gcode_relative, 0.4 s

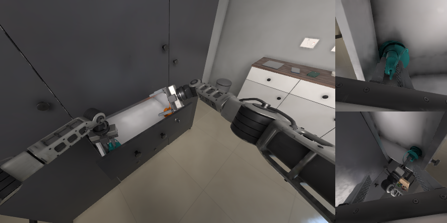R 574 108 256, -10 88 -46, -47 -45 -76, 94. L 431 339 81, 0 2 -100, 49 -87 -2, 24. Base. Head 6 42. Camera 123 8 624, 74 7 -67, 10 -100 0

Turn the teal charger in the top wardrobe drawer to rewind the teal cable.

T2 G91 G1 X2.7 Y-6.2 Z-1.4 A0.0 B0.2 C-4.7 S13.2
